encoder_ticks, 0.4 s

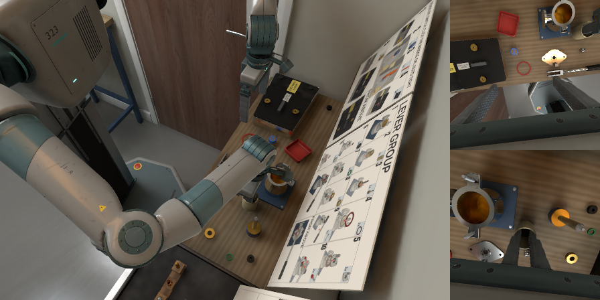R joints 67 24 -84 87 -111 85 -105, 626 -98 51, 0 0 -100, -20 -98 0, 18. L joints 112 28 -128 110 101 -59 61, 563 150 207, 0 0 -100, -20 -98 0, 128. Torso joints 835. Base. Camera 661 -497 903, -16 54 -83, 96 29 0
2806,2321,1091,3043,782,3015,852,18,3320,2367,595,3300,3192,1377,2741,128,835,0,0,2048

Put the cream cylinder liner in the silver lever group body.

2836,2329,1105,3073,809,3049,867,22,3321,2367,595,3301,3192,1377,2742,128,835,0,0,2048
